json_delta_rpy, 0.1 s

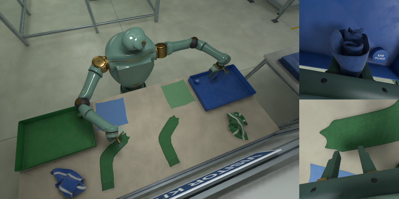R 601 -276 68, 0 1 -100, 48 -88 -1, 38. L 343 684 103, 0 -2 -100, -2 -100 2, 26. Base. Camera 857 -163 1094, -42 19 -89, 34 94 4

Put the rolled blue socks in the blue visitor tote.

{"left": {"position": {"x": -0.6, "y": 1.7, "z": -10.1}, "rotation": {"roll": 0.1, "pitch": -0.2, "yaw": 0.3}}}
